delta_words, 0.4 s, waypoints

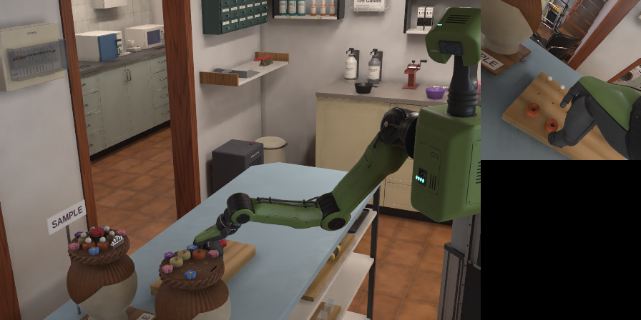R -117 846 1482, 0 100 0, -88 0 47, 35, tips 15 13 124, 15 81 125, 7 44 74, -10 40 66. Base. Camera 1734, -1 33 94, 100 3 0

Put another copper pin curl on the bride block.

R right 2 down 6 away 5 tipaway 0 open 1t500500500i500500500m500500500r500501500 B500500500
